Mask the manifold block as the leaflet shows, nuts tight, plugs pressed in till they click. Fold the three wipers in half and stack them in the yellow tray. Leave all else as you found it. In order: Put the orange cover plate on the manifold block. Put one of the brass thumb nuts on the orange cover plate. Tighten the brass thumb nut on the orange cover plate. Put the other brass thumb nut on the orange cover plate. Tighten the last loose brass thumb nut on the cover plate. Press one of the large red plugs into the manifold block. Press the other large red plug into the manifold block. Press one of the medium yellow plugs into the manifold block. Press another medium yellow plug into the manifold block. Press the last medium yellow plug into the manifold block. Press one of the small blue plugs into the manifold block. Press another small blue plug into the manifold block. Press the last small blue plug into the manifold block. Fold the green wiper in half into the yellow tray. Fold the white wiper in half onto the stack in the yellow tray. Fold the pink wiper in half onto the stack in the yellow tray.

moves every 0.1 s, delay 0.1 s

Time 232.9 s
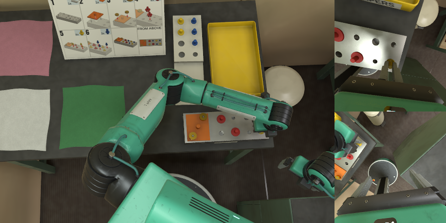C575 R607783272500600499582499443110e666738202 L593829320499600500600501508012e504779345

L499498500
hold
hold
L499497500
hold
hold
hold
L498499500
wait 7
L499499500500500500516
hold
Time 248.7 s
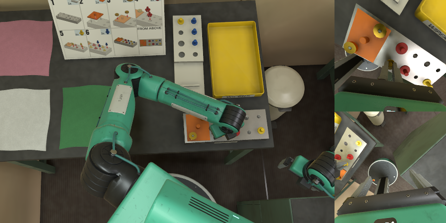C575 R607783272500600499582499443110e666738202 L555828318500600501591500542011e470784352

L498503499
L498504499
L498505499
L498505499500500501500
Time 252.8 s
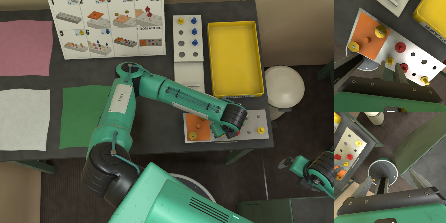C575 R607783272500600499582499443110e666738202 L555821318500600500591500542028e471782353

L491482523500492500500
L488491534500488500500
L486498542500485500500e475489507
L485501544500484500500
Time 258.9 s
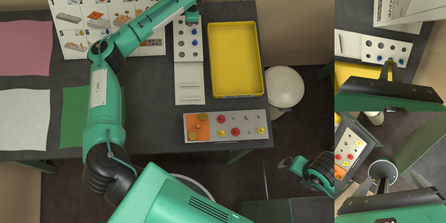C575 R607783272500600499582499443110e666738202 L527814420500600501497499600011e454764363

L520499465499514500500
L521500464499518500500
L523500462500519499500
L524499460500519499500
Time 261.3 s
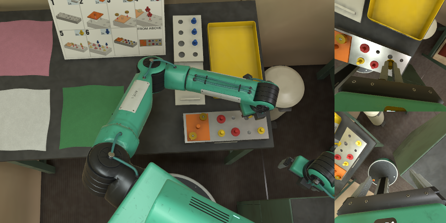C575 R607783272500600499582499443110e666738202 L580817333500600500597500525011e490775354

hold
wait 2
L498500501
hold
hold
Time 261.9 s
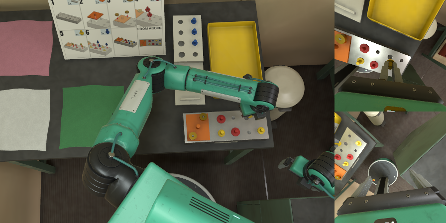C575 R607784272500600499582499443110e666738202 L579817333500600500597500525011e490775354

L498499500
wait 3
L499500499
L499501499
L499503500e501498501
L499504500
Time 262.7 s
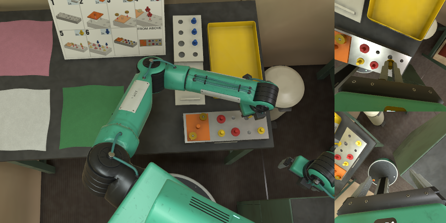C575 R607784272500600499582499443110e666738202 L579818333500600500597500525011e490774354

L498504500
L498504499
L499504499
L499505499
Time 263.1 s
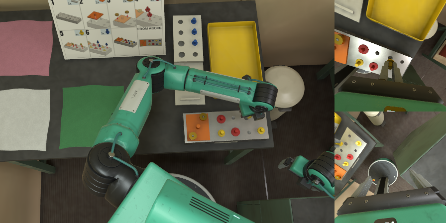C575 R607783272500600499582499443110e666738202 L579820333500600500597500525011e490775354

L499505499
L499505499
L499504499500500500500
L498504500
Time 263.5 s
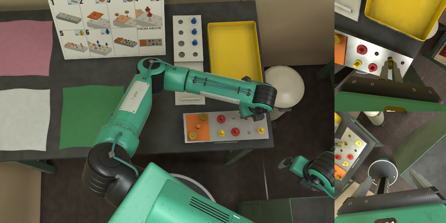C575 R607784272500600499582499443110e666738202 L580823333500600500597500525011e489776353

L498505500
L499505500
L499504499
L499504499
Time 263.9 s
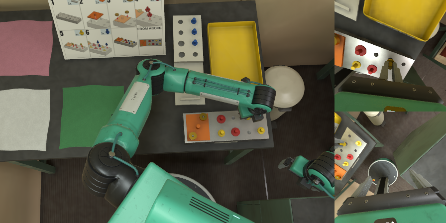C575 R607783272500600499582499443110e666738202 L580825333500600500597500525011e489777353

L499505500
L498505500
L498505500
L499499500
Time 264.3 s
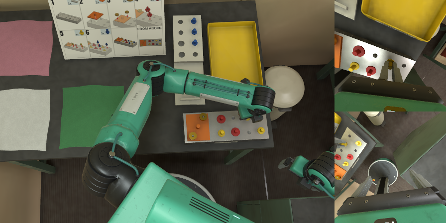C575 R607783272500600499582499443110e666738202 L579827333500600500597500525011e489778352

hold
L499498499
hold
hold
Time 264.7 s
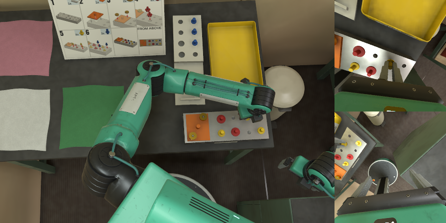C575 R607784272500600499582499443110e666738202 L579827333500600500597500525011e489778352

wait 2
L499500500
L499502500
L499503499500500500500
hold
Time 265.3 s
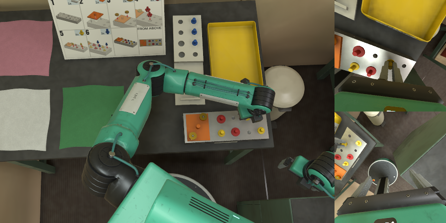C575 R607783272500600499582499443110e666738202 L579827333500600500597500525011e489778352

hold
L499502499
hold
L499502499
hold
L498502499
L498503499
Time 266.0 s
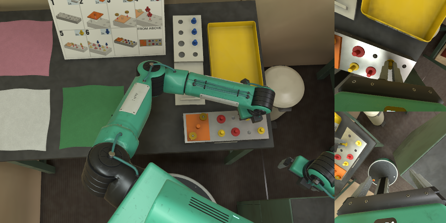C575 R607784272500600499582499443110e666738202 L579828333500600500597500525011e489778352

hold
L498502499
L498502499
L498503499
L498504499
L499504500
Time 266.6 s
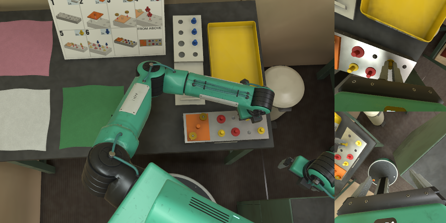C575 R607783272500600499582499443110e666738202 L579828333500600500597500525011e489779352

L499505500500500500500
L499506500
L498507500
L498507500
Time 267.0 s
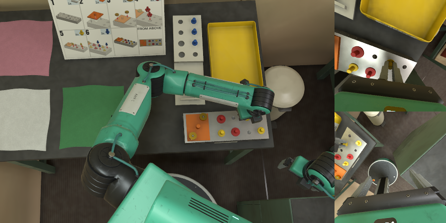C575 R607783272500600499582499443110e666738202 L579829333500600501597500525011e489779352

L498508500500500501500
L498506500
L498506500
L498507500
L498508500
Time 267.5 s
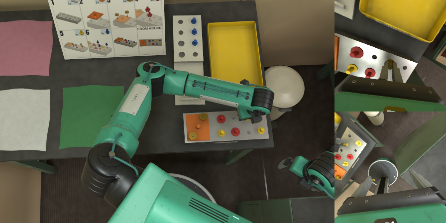C575 R607783272500600499582499443110e666738202 L579830333500600500597500525011e489779351

L498509500
hold
L497509500
L499500500500500500500
hold
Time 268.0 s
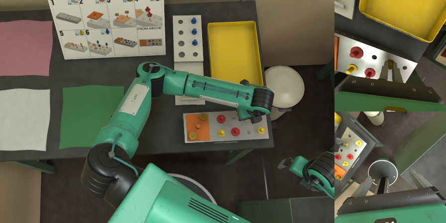C575 R607784272500600499582499443110e666738202 L579830333500600500597500525011e489779351

hold
hold
hold
L499499500
hold
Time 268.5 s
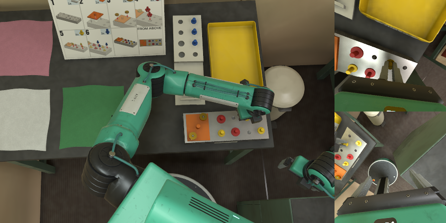C575 R607783272500600499582499443110e666738202 L579830333500600500597500525011e489779351

L499498500
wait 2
L499498500500500500517
hold
L499498500
hold
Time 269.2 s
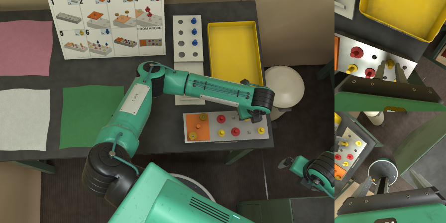C575 R607783272500600499582499443110e666738202 L580829333499600500597500525028e489779351

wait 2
L499494500
L499486500
L498476501500500499500
L495471504
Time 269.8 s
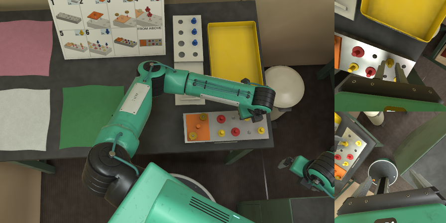C575 R607783272500600499582499443110e666738202 L580825333500600500597500525028e489777353

L487476518500499500500
L480485532
L476494539500499500500e473488513
L474499541500498500500
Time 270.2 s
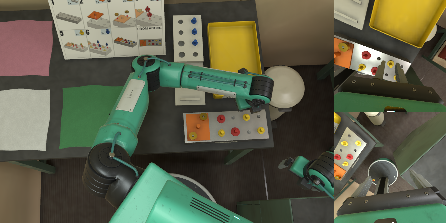C575 R607784272500600499582499443110e666738202 L574816343500600500597500526028e481772357

L474501541500498500500
L475501541500498500500
L475501541500498500500
L475501541500498500500
